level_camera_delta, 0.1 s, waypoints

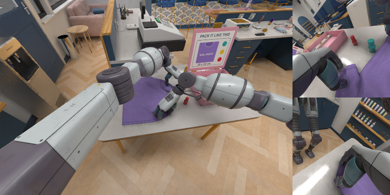R 115 599 363, 0 100 0, -89 0 -45, 50, tips 22 23 153, 30 93 155, 6 93 155. L 200 597 624, 0 100 1, -95 -1 31, 50, tips 21 -23 153, 29 -93 155, 6 -94 154. Base. Head -5 50. Camera 622, 0 77 64, 100 0 0

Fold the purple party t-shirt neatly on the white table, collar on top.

R500503500500501500501t500500500i500500500m500500500 L500505500500499500500t500500500i500500500m500500500 B500500500 E500500
